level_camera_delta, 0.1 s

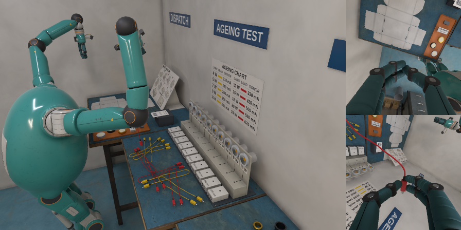R -154 194 1063, 2 42 91, -52 -77 37, 6, tips 0 -12 145, 12 12 146, -12 12 146. L -617 357 1641, 0 100 0, 54 0 -84, 0, tips 0 6 145, 12 -3 146, -12 -3 146. Base. Camera 824, -2 45 89, 100 3 0

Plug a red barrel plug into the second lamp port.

R500483500501500500494t500506498i500494498m500495498 L500500500500500500501t500498499i500501499m500501499 B500500500
